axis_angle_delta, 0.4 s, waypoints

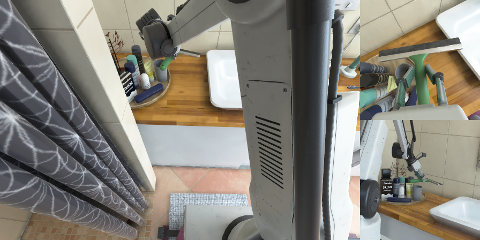R 771 269 176, 54 -19 -82, -34 -94 0, 29. Camera 53 202 663, 58 2 -81, 3 -100 0

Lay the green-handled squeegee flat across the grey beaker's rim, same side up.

position: 0.8 4.8 -1.2; rotation: -0.26 0.04 -0.96 1.5; gripper: 1.6
